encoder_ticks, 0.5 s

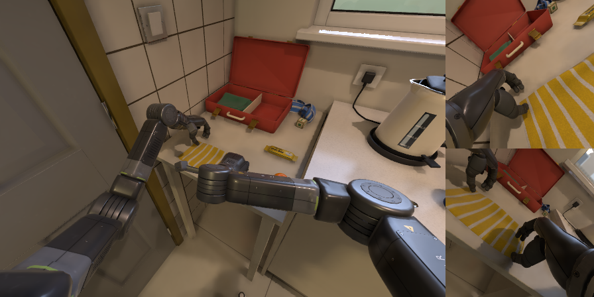R joints 76 0 -89 95 18 -102 98, 497 91 862, 28 -2 -96, 94 -18 28, 36, tips 15 21 124, 24 72 125, 6 72 125, -10 40 67, -21 39 60. L joints 50 21 -12 75 41 -73 -16, 659 246 859, 13 -8 -99, -90 40 -15, 35, tips 15 -22 124, 24 -72 125, 6 -72 125, -9 -40 66, -22 -39 60. Torso joints 243. Base. Head 13 38. Camera 120 22 1337, 71 18 -68, 23 -97 -2
2912,2051,1037,3131,2258,883,3165,36,15,21,124,24,72,125,6,72,125,-10,40,67,-21,39,60,2618,2290,1907,2903,2511,1219,1867,35,15,-22,124,24,-72,125,6,-72,125,-9,-40,66,-22,-39,60,243,0,0,2048,2198,2480

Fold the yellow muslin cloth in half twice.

2913,2061,1039,3126,2257,896,3158,35,15,22,124,24,72,125,6,71,125,-10,40,67,-21,39,60,2617,2290,1907,2904,2511,1220,1867,35,15,-21,124,23,-72,125,6,-71,125,-9,-40,67,-21,-39,60,243,0,0,2048,2196,2482
